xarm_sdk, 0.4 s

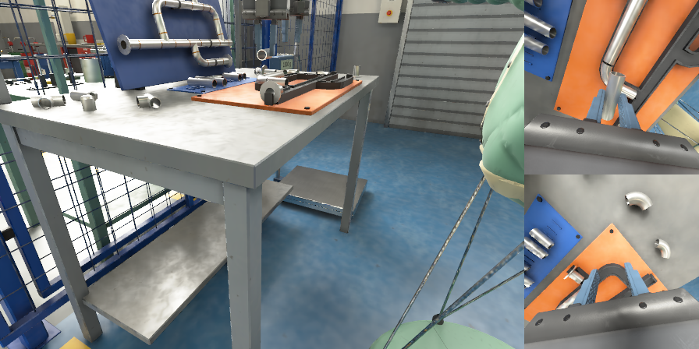R 798 -396 942, 0 0 -100, -33 -94 0, 45. L 682 -91 913, 1 0 -100, -92 -40 -1, 24. Camera 182 568 943, 55 -72 -43, -79 -61 1
right.set_servo_cartesian([798.4, -396.2, 941.7, 180.0, 0.0, -19.1])
right.set_gripper_position(352)
left.set_servo_cartesian([681.7, -90.7, 912.7, -179.7, -0.2, -66.2])
left.set_gripper_position(189)

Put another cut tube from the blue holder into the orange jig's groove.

right.set_servo_cartesian([798.3, -395.7, 942.2, 179.9, 0.0, -19.1])
left.set_servo_cartesian([595.4, -46.9, 898.6, -179.8, 0.2, -78.6])
left.set_gripper_position(0)
